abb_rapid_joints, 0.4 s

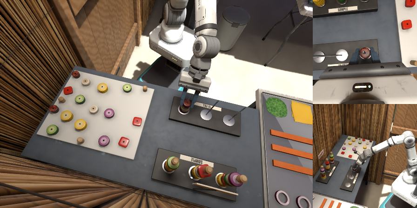R joints -42 16 107 -23 28 -143, 521 366 84, 49 20 -85, 39 -92 1, 32. Torso joints 348. Camera 857 415 665, -39 -22 -89, -60 80 6
MoveAbsJ [-42.5,15.7,107.4,-23.2,28.3,-142.6], vmax, fine, tool0;
g_MoveTo 31.6;
Set_torso [348.5];

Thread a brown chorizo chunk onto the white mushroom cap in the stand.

MoveAbsJ [-42.4,16.4,108.2,-23.8,26.8,-142.3], vmax, fine, tool0;
g_MoveTo 41.9;
